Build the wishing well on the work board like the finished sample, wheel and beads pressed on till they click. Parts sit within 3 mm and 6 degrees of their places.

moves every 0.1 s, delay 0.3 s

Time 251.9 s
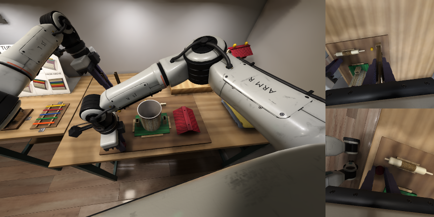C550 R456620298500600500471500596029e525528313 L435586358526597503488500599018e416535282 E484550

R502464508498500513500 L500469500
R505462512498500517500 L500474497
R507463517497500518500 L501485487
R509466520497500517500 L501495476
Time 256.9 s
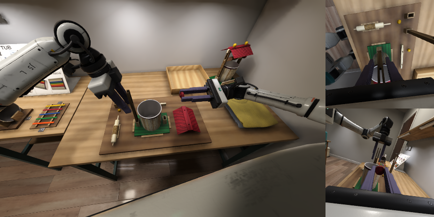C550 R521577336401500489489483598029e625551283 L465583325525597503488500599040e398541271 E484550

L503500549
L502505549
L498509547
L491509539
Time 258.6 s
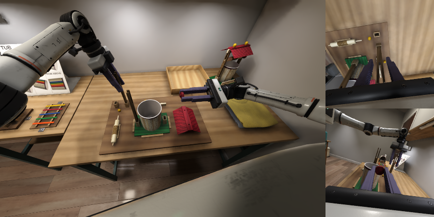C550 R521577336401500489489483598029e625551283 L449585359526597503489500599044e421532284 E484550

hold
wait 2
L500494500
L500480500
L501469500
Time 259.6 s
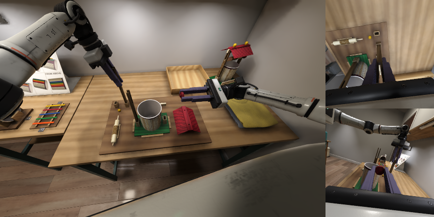C550 R521577336401500489489483598029e625551283 L449578359526597503489500599018e422528284 E484550

L543493491
L549498489
L551501488
L551501486
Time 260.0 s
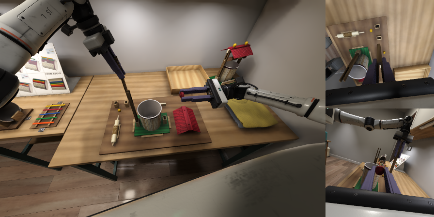C550 R521577336401500489489483598029e625551283 L458567358525597503489500599018e426522285 E484550

L550501483
L548501480
L546501476
L540501471
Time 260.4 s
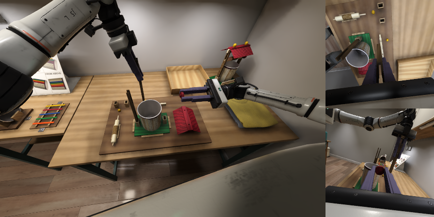C550 R520577336401500489489483598029e625551283 L480567352525597503489500599018e431524286 E484550

L531503465
L520506465
L508509472
L501509482499500499500
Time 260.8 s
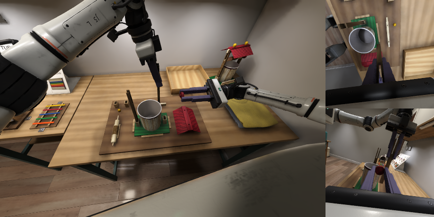C550 R520577336401500489489483598029e625551283 L500568342525597503489500599018e435526287 E484550

Le496509500
hold
L500500500
hold
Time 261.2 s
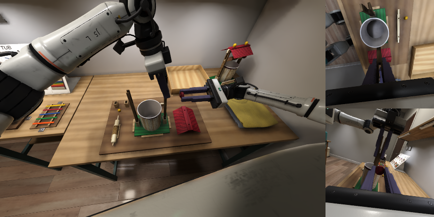C550 R520577336401500489489483598029e625551283 L505571330526597504489499599018e430530286 E484550

L500501500
L500502500500499501500
L500505499
L500509499
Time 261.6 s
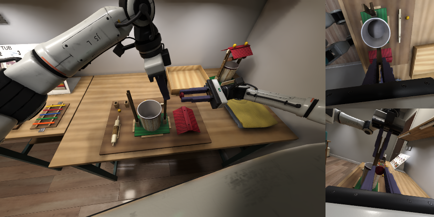C550 R521578336401500489489483598029e625552283 L505572329526597503489500599018e430532286 E484550

L499514500
L499520500
L500521500
L500518500
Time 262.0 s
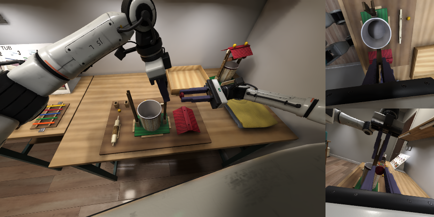C550 R520578336401500489489483598029e624552283 L505575329525597503488500599018e430533286 E484550

L500512500
L500506500
hold
hold
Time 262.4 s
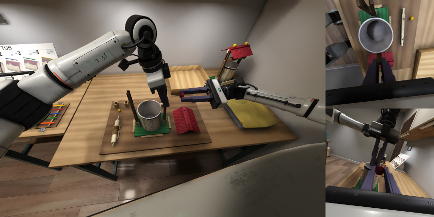C550 R520578336401500489489483598029e625551283 L505583329525597503488500599018e429537286 E484550

L500500500500500500522
hold
hold
hold
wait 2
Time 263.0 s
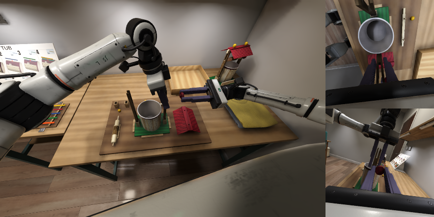C550 R521578336401500489489483598029e625551283 L505584329525597503488500599036e428538286 E484550

L493500499
L479500498
L469500496500497500500
L467499493499490501500
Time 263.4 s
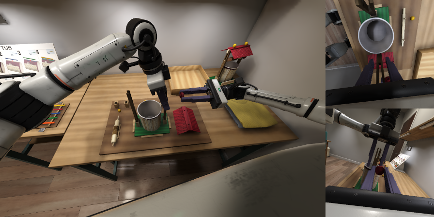C550 R520578336401500489489483598029e624552283 L505584329525597503488500599040e428538286 E484550

L471498487498484502500
L478497480497482502500
L483497475496481502500
L486498473496481503500
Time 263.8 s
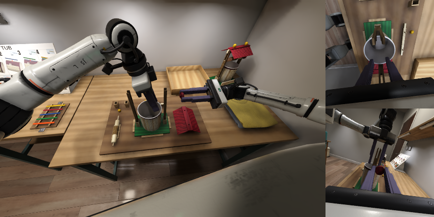C550 R521578336401500489489483598029e625551283 L492583326524597505478500598040e418539282 E484550

L486501474497481503500
L482506478497481502500
L477511485496481502500
L474514492496481502500
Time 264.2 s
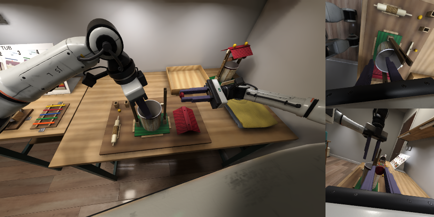C550 R521578336401500489489483598029e625552283 L485582316519598507451503587040e409539278 E484550

L473516496497481502500
L472517499497482503500
L473517502497482503500
L474517504497481502500
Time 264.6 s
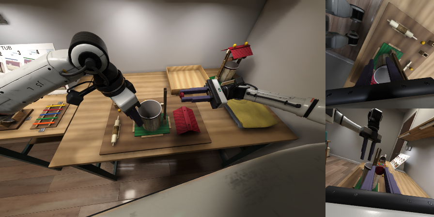C550 R520578336401500489489483598029e624551283 L475587310514599508428505569040e401541273 E484550

L474518504497481502500
L474518504497481503500
L474518505497481503500
L475519506498481502500
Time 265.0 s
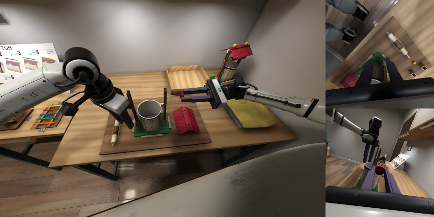C550 R520578336401500489489483598029e624551283 L463595311509599506411505545040e395544268 E484550

L476520506498481502500
L477520506497481503500
L479520506497482503500
L483520505498484502500
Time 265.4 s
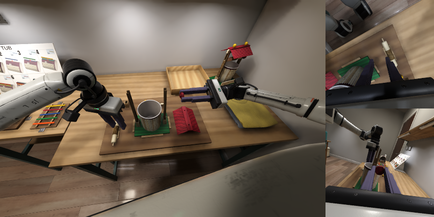C550 R521578336401500489489483598029e625551283 L452603313504600504402503518040e391547264 E484550

L488516503499488501500
L494508502500494501500
hold
hold
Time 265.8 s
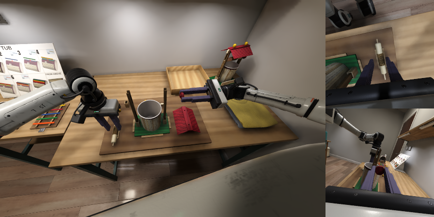C550 R521578336401500489489483598029e625551283 L443612315500600500400500492040e390550262 E484550

hold
hold
L501507500
L502514501
L501514501
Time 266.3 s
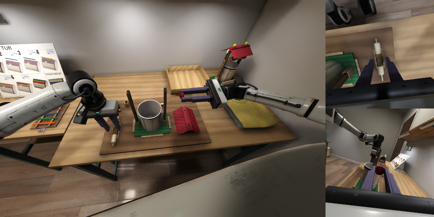C550 R521578336401500489489483598029e625551283 L442613315499600500401500488040e390551262 E484550

L500509501500500499500
L500505500
hold
hold
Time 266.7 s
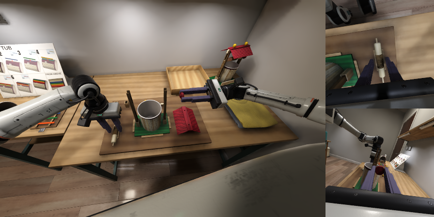C550 R520578336401500489489483598029e625551283 L443618316499600500401499489040e391553262 E484550

L500500499500500500460
hold
L500500500
hold
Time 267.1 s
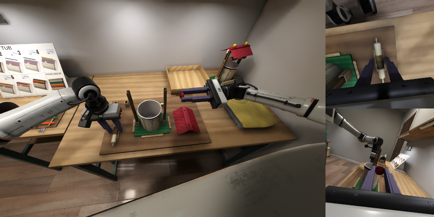C550 R520578336401500489489483598029e624552283 L443619316500600500401500489040e391553261 E484550

hold
hold
R499500499499500500500 L500498500500501500500
R495501496494501499500 L501488502500504500500
R491502492488503497500 L502476505500507500500
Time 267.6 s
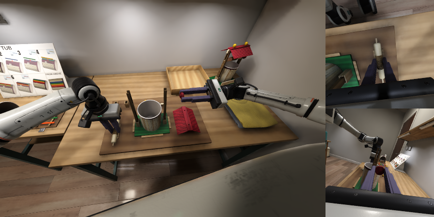C550 R520578336401500489489483598029e625551283 L443619316500600500401500489021e391553261 E484550

R489501490485504496500 L505470510500512500500
R489501490485503496500 L507469514500517500500
R489501492485503496500 L508470517500518501500
R490501493487503496500 L510470518500518501500
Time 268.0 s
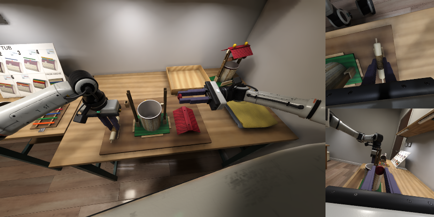C550 R518578333400501491491495600029e625551283 L443612317500600500400501497021e391551262 E484550

R494501496492502498500 L511469516500518500500
R498500499 L511469516500519500500
L513470515500519500500
L514470514500518500500e516474513
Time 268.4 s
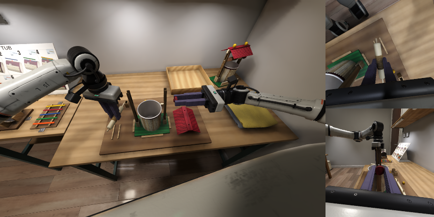C550 R513579330400506495496516599029e627548281 L447599324500600500403500524021e396544269 E484550

Re500501500 L514470513501518500500e516472511
L515470512501518500500e517472510
L517471510500518500500e519472509
L518470509500518500500e520476508
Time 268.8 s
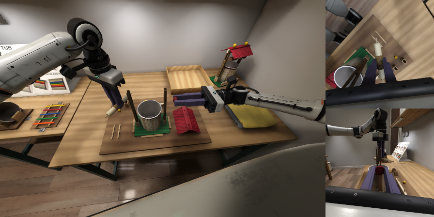C550 R513579330400505496496517598029e627548281 L453585331500600500414500550021e403534275 E484550

L519471507500518500500e521473506
L521472506500518500500e522474505
L523472503501519500500e521479504
L525474499501519500500e520479502
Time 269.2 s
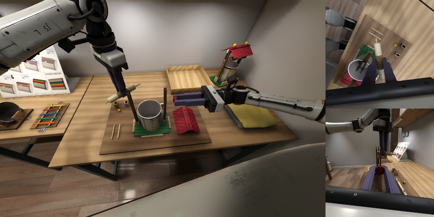C550 R513578330400505495496517599029e627548281 L461572335500600500431500572021e412523280 E484550

L527478495500518500500e521480501
L528482492500518500500
L529488487500518499500
L529494484499518499500e512488499
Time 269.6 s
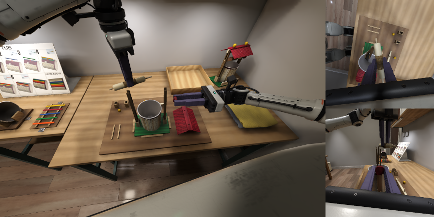C550 R513578330400505495496517598029e627548281 L471560336500600500454499589021e421512281 E484550

L524502483499516500500
L517507486500512500500
L508506492500507499500
L502502498
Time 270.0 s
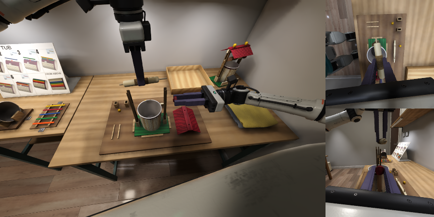C550 R513578330400505495496517599029e627548281 L484556330500600500480500598021e428506282 E484550

hold
hold
R499500500 L500502500
L499505500
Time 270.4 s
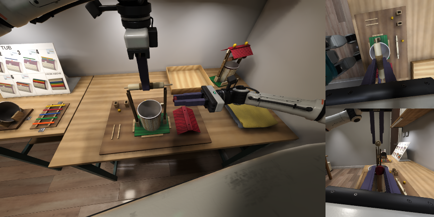C550 R513578330400506495496517598029e627548281 L487558327500600500489500599021e429506282 E484550

R499499499 L499509500
L500513500
R500500500 L500521500
L500528501
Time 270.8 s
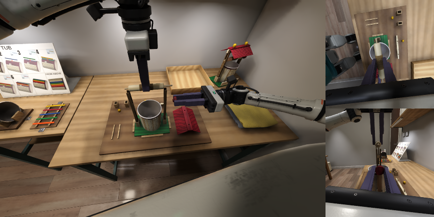C550 R513578330400505495496517598029e627548281 L487559327500600500489500599021e428507282 E484550

R499500500 L500531500
R498500500 L500530500
R498500500 L500523500
R498500500 L500515500
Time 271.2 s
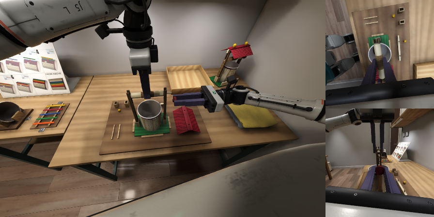C550 R513578330400506495496517599029e627548281 L487570327500600500489500599021e427511283 E484550

L501507500
hold
L500501500
hold
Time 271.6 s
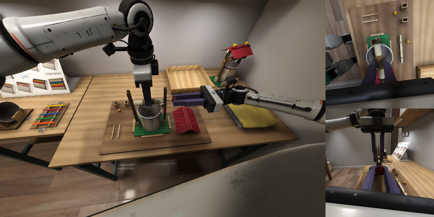C550 R512578330400505495496517598029e627548281 L487578327500600500489500599021e425516284 E484550

hold
R500500501500500499500
hold
R497500500
R495501500
R493500499
R492500499
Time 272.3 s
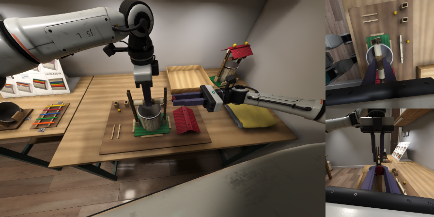C550 R512578330400506495497517599029e627548281 L487578327500600500489500599021e425517284 E484550

L501501500
hold
hold
R499500500500500500511
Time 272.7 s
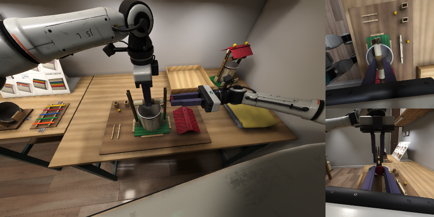C550 R509578330400506495496517599029e626549282 L487578327500600500489500599021e425517284 E484550

hold
hold
hold
R505501500
R515502501
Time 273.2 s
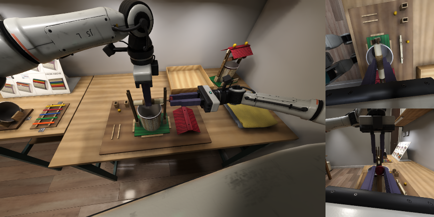C550 R509578330400506496497517599037e626549282 L487578327500600500489500599021e425517284 E484550

R517503502500500500461
R509502501
R502500500
hold
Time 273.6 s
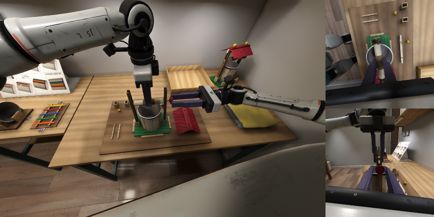C550 R511579330400506496497517599040e627548281 L487578327500600500489500599021e426517284 E484550

hold
hold
hold
hold
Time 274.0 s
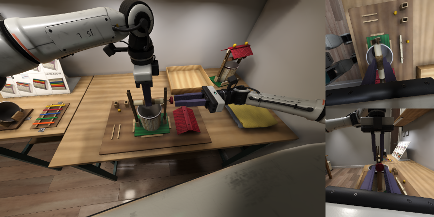C550 R514579330400506495497517599019e627548280 L487578327500600500489500599021e426517284 E484550

R498500500
R496500500
R493500499 L503501500
R489500498 L507501501
R489500499 L509501501
